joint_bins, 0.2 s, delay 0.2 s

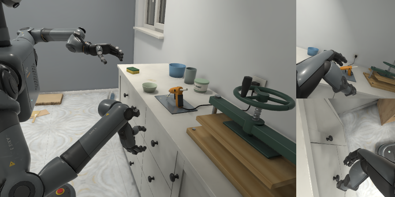R joints 11 43 -13 120 -144 84 -10, 539 -167 181, 77 46 -43, -20 -48 -86, 60, tips 17 9 124, 27 84 125, 6 85 125, -16 85 121. L joints -37 93 50 138 -116 22 -77, 468 147 459, 42 -79 -44, -90 -34 -26, 80, tips 17 1 124, 28 -95 125, 6 -95 125, -17 -95 121. Torso joints 496. Camera 299 -843 689, 32 86 -40, 94 -32 6

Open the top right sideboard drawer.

120 113 124 120 115 105 144 159 128 128 128 128 128 128 128 128 128 128 128 128 139 129 109 125 105 114 138 212 128 128 128 128 128 128 128 128 128 128 128 128 128
